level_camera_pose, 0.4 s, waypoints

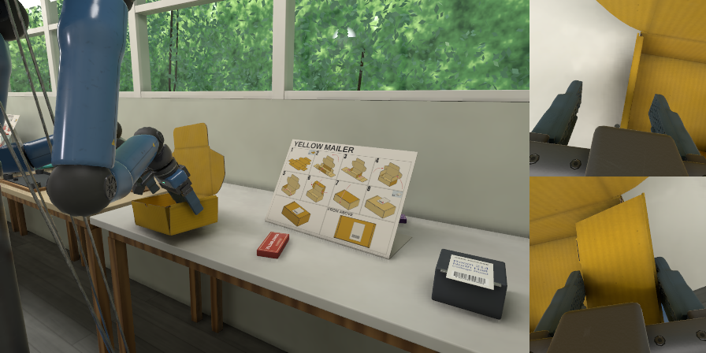R -216 304 928, 36 87 35, 70 0 -72, 77. L -388 291 1088, 36 87 35, 70 0 -72, 76. Base. Camera 405, 0 23 97, 100 -1 0
R446576482536587535570500428077 L403573522536587535570500428076 B500500500

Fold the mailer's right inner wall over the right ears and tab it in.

R449582485536587535570500428076
